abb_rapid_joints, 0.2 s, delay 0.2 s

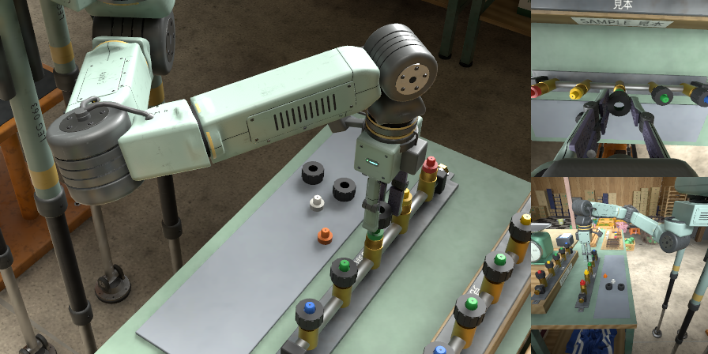R joints 59 102 -76 110 -74 99 -128, 672 -14 133, 0 0 -100, 3 -100 0, 33. Torso joints 613. Camera 985 -719 916, -42 59 -69, 82 58 0
MoveAbsJ [58.7,101.6,-75.8,110.1,-73.9,98.9,-127.6], vmax, fine, tool0;
g_MoveTo 32.9;
Set_torso [613.4];

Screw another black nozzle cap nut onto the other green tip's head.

MoveAbsJ [58.5,100.6,-75.7,110.5,-74.7,99.4,-135.1], vmax, fine, tool0;
g_MoveTo 25.4;
